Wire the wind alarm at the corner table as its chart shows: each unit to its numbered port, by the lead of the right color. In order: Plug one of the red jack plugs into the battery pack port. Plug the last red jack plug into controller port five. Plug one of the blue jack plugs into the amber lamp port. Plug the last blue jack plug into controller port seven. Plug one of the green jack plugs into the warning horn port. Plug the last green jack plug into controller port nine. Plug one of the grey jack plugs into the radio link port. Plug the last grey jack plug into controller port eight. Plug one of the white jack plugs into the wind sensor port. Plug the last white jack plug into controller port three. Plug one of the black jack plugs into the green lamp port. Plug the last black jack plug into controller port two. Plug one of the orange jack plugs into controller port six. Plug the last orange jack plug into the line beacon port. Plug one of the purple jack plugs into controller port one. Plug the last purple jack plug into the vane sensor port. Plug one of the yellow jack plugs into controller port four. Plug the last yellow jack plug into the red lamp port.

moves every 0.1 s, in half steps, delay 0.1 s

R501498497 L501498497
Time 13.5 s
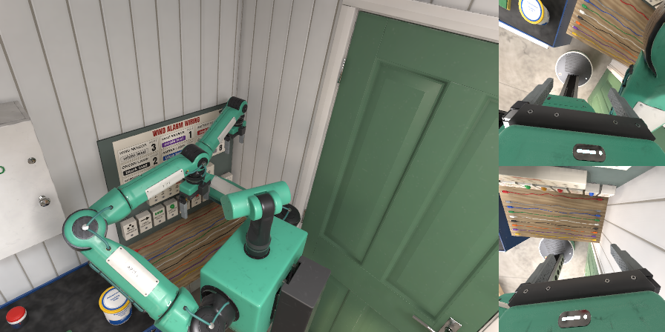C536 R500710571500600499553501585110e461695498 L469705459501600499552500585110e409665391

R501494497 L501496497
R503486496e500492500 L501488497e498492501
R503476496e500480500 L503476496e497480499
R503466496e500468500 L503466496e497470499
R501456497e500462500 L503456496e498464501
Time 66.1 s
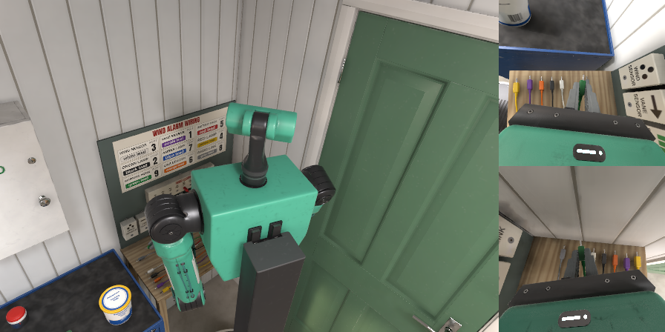C536 R517811590537572558586496450012e562763492 L413801492437576485455480587012e470768411

R483438479498462492500 L542416531518532509500e498500477
R482440477499462494500e549500501 L550432540515532508500e498500486
R482438477501462493500e547496506 L561450553515532508500e498500496
R482438477501464493500e544494508 L567470566515532508500e498500505
R481438478498464492500 L569488571514534507500e495502509
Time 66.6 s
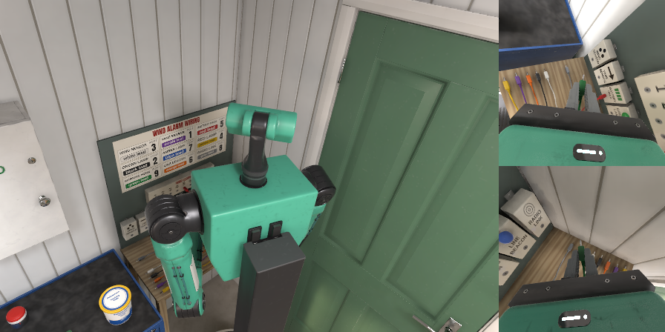C536 R513795585520570568598489482012e576763490 L426782503431571515483465592012e471768406

R480440476498462492500 L572496572513536505500e493502512
R479440475499462494500 L574498571512536503500e492502515
R475440472499464494500 L574498571510536502500e491500522
R474440473499464494500 L576498570510536502500e490500525
R469442473501462493500 L574502571509536500500e489500528
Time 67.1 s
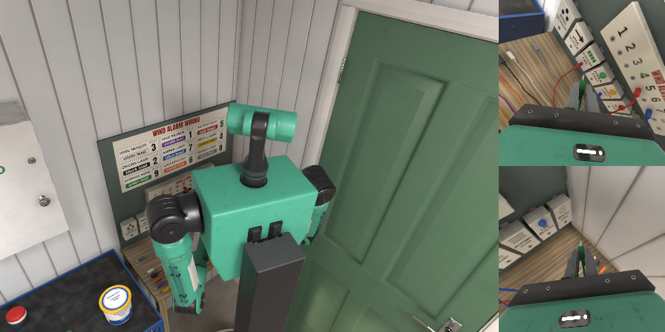C536 R508779578501570571597482516012e586761493 L445780522437565543514455588012e469768409

R466446470501462493500 L573508569508536498500e486502531
R461450470498464492500 L570520568507536497500e482502531
R455452471498464492500 L570534566506538495500e479500530
R447462481499464494500 L564544565506538495500e475498532
R438478490499464494500 L561548562505536493500e473498535
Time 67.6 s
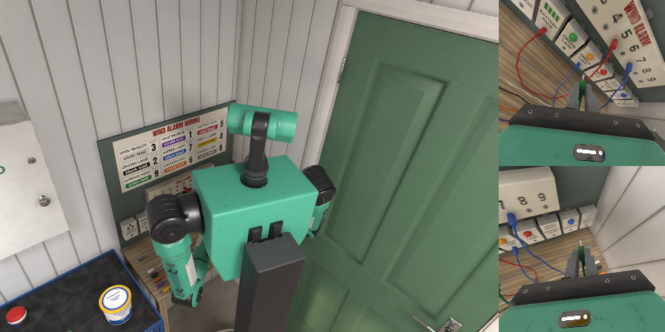C536 R498765571483571569585475547012e589758501 L464784541456561565540449576012e466768417

R436496504499472494500 L557552564505536491500e469498542
R437508517499480498500 L551552569505534491500e469494550
R447516528500490500500 L530550572503528492500e469490561
R456520532500496500500 L513546578504522494500e474486570
R466522532 L499544580e483482577
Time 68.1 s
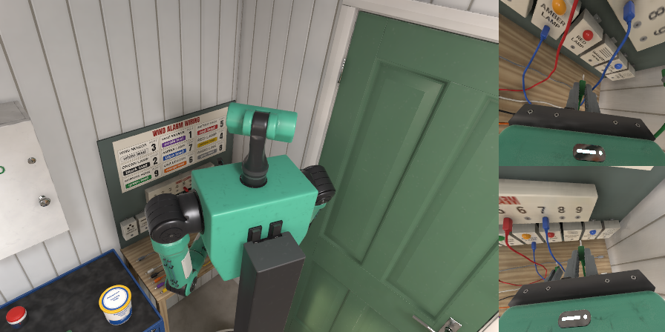C536 R482765574471572563571472565012e582755508 L478798559481560578557443559012e459767429

R475518532 L490540576501504497500
R483516530 L487536566499502498500
R488512526 L491528555
R489510519 L491522542e492476557
R491508513 L494514529e480478547
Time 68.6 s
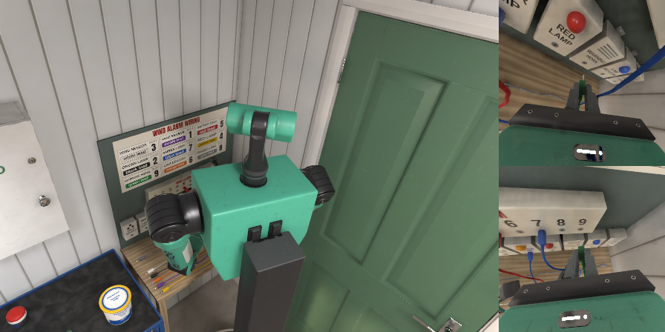C536 R476770583470572563571472565012e575753512 L477808579487560579560441554012e458762447

L493508514e483486530
hold
hold
hold
hold
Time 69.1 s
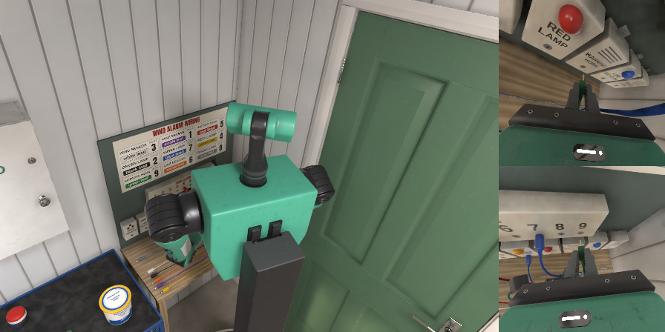C536 R475771585470572563571472565012e574753512 L476811583487560579560441555012e455759453

hold
L496498497
hold
hold
hold
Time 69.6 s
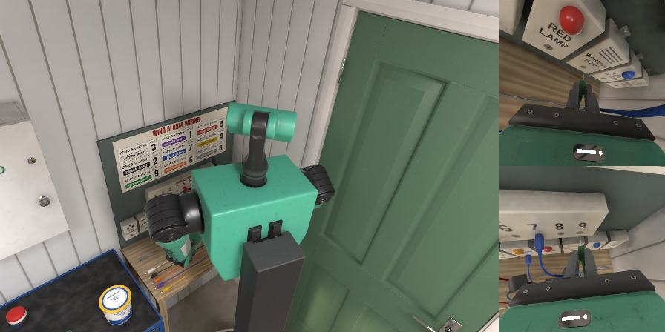C536 R475771585470572563571472565012e574753512 L475811583487560579560441555012e455759453

R499498498 L499498498
R496496502 L496498500
R495496504 L490498503
R495494507 L488500503
R495494507 L488500503
R494496505 L491498504
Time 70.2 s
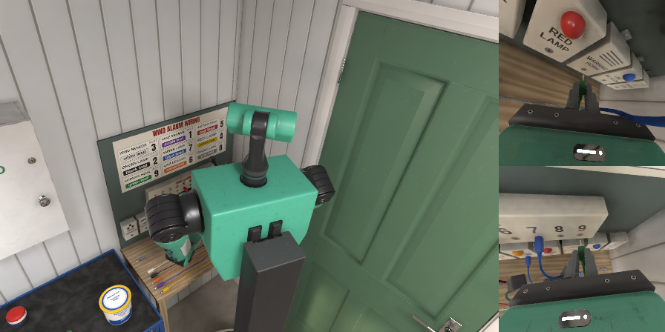C536 R474771586470572563571472565012e573752513 L474811584487560579560441555012e455759453

R494498505 L492496506
R494498505 L492496506
R492498506 L492498506
R491498504 L492498506
R492496506 L492498506
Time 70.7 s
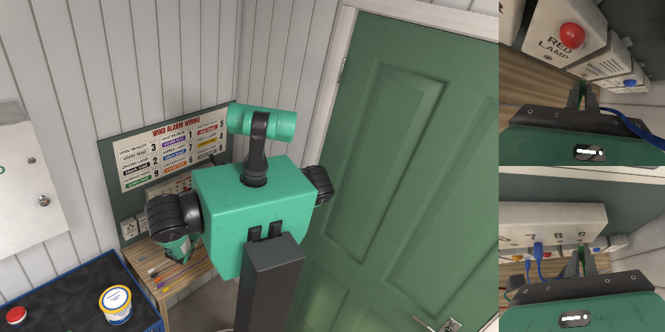C536 R472771588470572563571472565012e571752514 L472811586487560579560441555012e454758455

R491496509 L487496506
R489496510 L488496508
R489496510 L485496511
R489496510 L486496509
R486496513 L484496512
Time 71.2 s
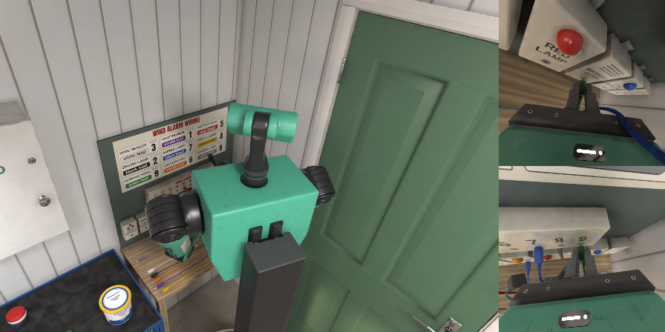C536 R471771589471573562571472565012e569751515 L471811587487560579560441555012e453757457

R485496516 L481498516
R483496519 L479498517
R484496517 L481498516
R482496518 L479498517
hold
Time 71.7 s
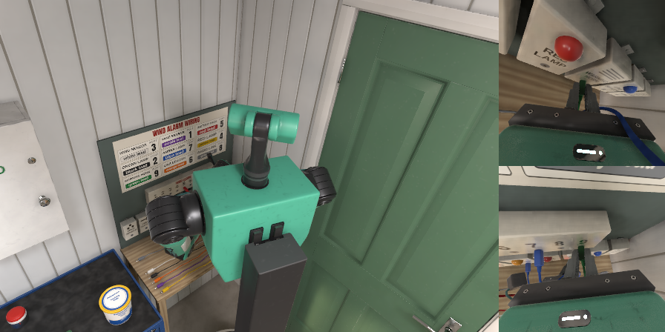C536 R470771590471573562571472565012e567750516 L470811588488561578560441555012e453756459

hold
R488496512 L485498511
R495496507 L491498504
R498496501 L497498499
R503496496 L501498493
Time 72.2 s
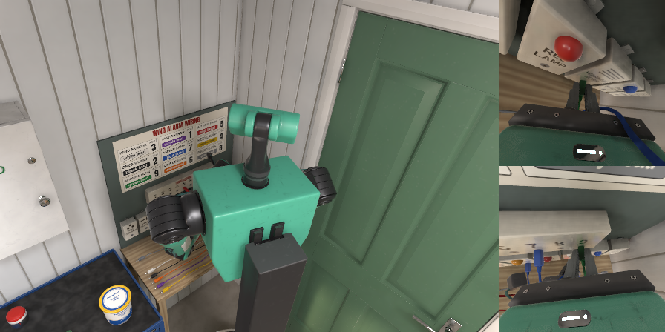C536 R470771590471573562571472565011e567750516 L470811588488561579560441555012e453756458

R502496495
hold
R500496496
hold
R500496496500500500510 L499498494500500500510
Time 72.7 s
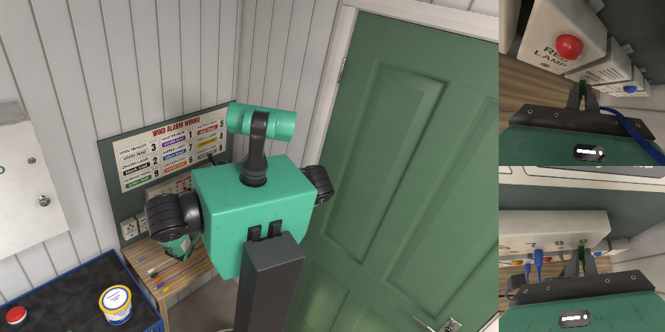C536 R470771590470572563571472565011e568751515 L470811588487560579560441554012e453757457

hold
hold
hold
R501498497 L500496496
R503490492 L503486483
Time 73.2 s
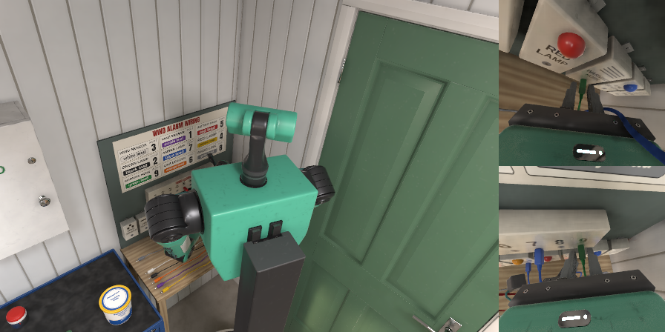C536 R470770590470572563571472565021e569751515 L470811588487560579560441554022e453757457

R507480481 L505474464e485514469
R512468470 L508458443e478522450
R517460461 L508446429e480526439
R522454454 L512440419501496502500e488526433
R530456452 L510438415499494503500
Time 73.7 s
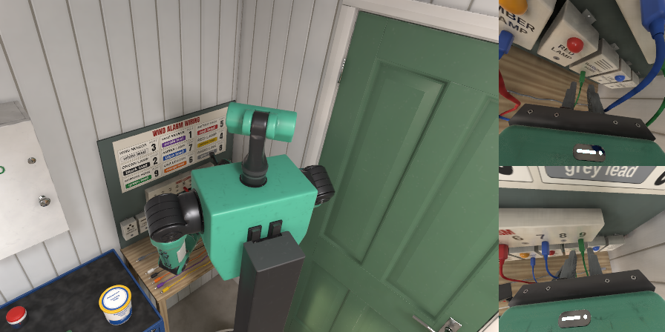C536 R474764584470572563571472565021e572752514 L472802575487560579560441555022e450762446

R546468452500504500500 L500440411498486505500
R558484454501510502500 L485442408498478510500
R569498458500518504500 L468448406496472511500e517516439
R571508464501526506500 L455452406494470512500e513512443
R569522478501530506500 L446458406494468512500e513508445
